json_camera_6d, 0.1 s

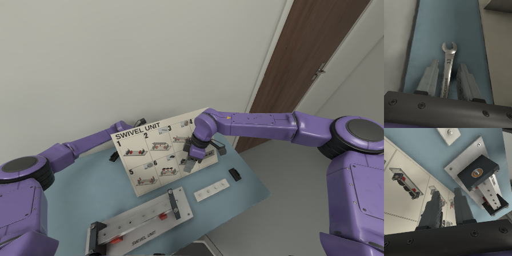R -17 152 514, -34 81 48, -3 50 -87, 24. L -213 72 779, 71 31 64, 31 67 -67, 34. Base. Camera 1481, 0 -71 -71
{"right": {"position": [-0.017, 0.152, 0.514], "rotation": [0.941, 0.307, 0.143, -0.031, 0.499, -0.866], "gripper": 0.024}, "left": {"position": [-0.213, 0.072, 0.779], "rotation": [0.633, -0.675, -0.380, 0.312, 0.672, -0.672], "gripper": 0.034}, "base": [0.000, 0.000, 0.000]}

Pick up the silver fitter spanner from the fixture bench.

{"right": {"position": [-0.017, 0.152, 0.514], "rotation": [0.941, 0.307, 0.143, -0.031, 0.498, -0.867], "gripper": 0.024}, "left": {"position": [-0.213, 0.073, 0.779], "rotation": [0.633, -0.676, -0.378, 0.313, 0.670, -0.673], "gripper": 0.000}, "base": [0.000, 0.000, 0.000]}
